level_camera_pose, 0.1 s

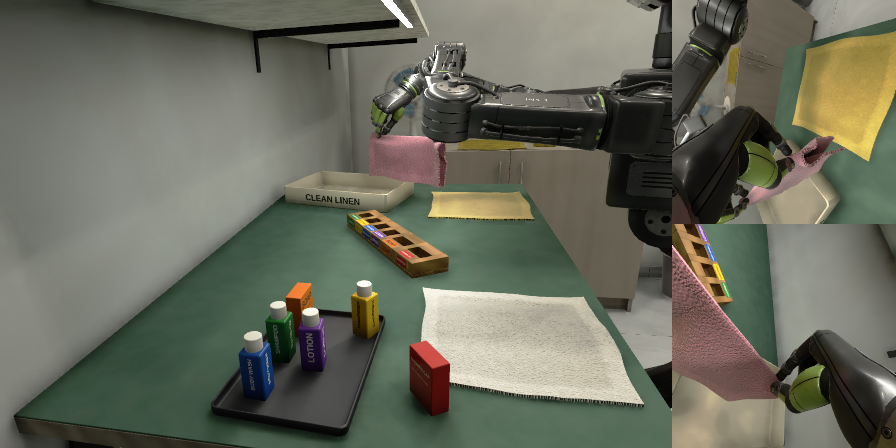R 117 179 1338, -40 89 23, -71 -14 -69, 0, tips 17 36 123, 17 51 124, 7 45 63, -10 43 56, -22 42 51. L 257 178 1187, -39 89 23, -70 -13 -70, 0, tips 13 -37 123, 17 -53 123, 6 -45 63, -10 -43 56, -22 -42 51. Base. Camera 382, -2 32 95, 100 5 0
R529545585460589523429486431000t500500500i500500500m500500500r500500500l500500500 L564544547461589523430487430000t500500500i500500500m500500500r500500500l500500500 B500500500

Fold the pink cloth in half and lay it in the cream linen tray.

R529545584460589523429486431000t505542475i509462474l501499501 L565545547461589523430487430000t508460476i508536476l501501501 B535449537
